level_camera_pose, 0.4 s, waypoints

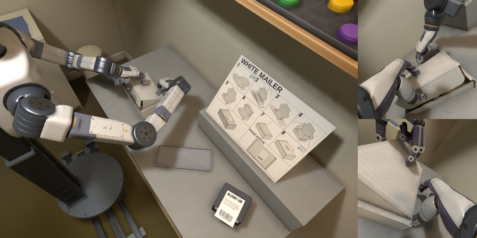R -85 945 815, -18 98 9, -45 -17 88, 83, tips 15 -2 124, 23 96 125, 6 95 126, -10 40 66, -21 39 60. L -214 871 806, 10 99 6, -84 11 -53, 59, tips 15 -8 124, 23 -82 125, 6 -82 125, -9 -40 66, -21 -39 59. Base. Camera 997, 0 82 57, 100 0 0
R479736454482598509455483588083t500500500i500500500m500500500r500500500l500500500 L447718452510599506416511447059t500500500i500500500m500500500r500500500l500500500 B500500500

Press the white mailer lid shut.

R478736454481598509455483587084t501499500i503501500 L446722451521597514418525449041t501489499r500500499
